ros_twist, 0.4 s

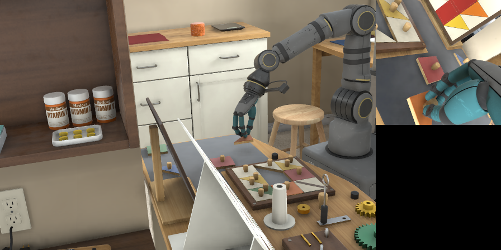R 441 -24 60, 0 0 -100, 97 22 0, 5, tips 13 30 104, 20 47 105, 5 48 105. Base. Camera 1101 1042 568, -38 -85 -35, -90 43 -7

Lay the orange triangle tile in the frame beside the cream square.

twist: {linear: {x: 0.022, y: 0.096, z: 0.006}, angular: {x: 0.00, y: 0.00, z: -0.87}}
gripper: {position: 0.000}
thumb: {thumb_x: 0.000, thumb_y: 0.000, thumb_z: 0.000}
index: {index_x: 0.000, index_y: 0.000, index_z: 0.000}
middle: {middle_x: 0.000, middle_y: 0.000, middle_z: 0.000}
cmd_vel: {linear: {x: 0.000, y: 0.000}, angular: {z: 0.000}}
